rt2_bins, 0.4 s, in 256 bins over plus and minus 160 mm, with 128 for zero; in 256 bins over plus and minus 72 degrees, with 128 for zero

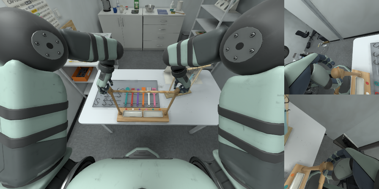R 458 -204 386, 7 15 -99, -44 -88 -16, 22, tips 11 21 104, 20 55 105, 5 57 105, -9 36 48. L 462 193 391, 14 -11 -98, 79 -59 18, 42, tips 12 -12 104, 20 -67 105, 5 -67 105, -8 -34 55. Base. Head 0 55. Camera 127 1 808, 57 0 -82, 0 -100 0

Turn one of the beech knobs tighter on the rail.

0 128 127 128 128 127 50 235 128 128 128 128 128 128 128 128 128 128 128 128 128 128 128 128 128 128 120 128 128 128 128 128 128 128 128 128 128 128 128 128 128 128 128 128
